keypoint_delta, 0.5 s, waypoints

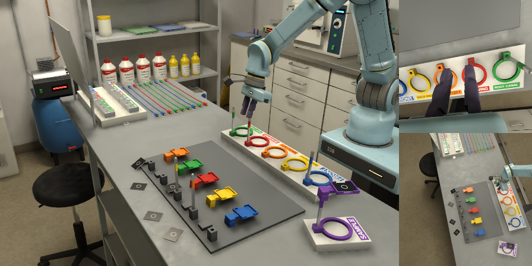R 145 446 1068, -27 95 -16, -51 0 86, 20. Base. Camera 612, 0 44 90, 100 1 0

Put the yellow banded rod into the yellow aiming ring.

R386500367500501501500501501 B500500500
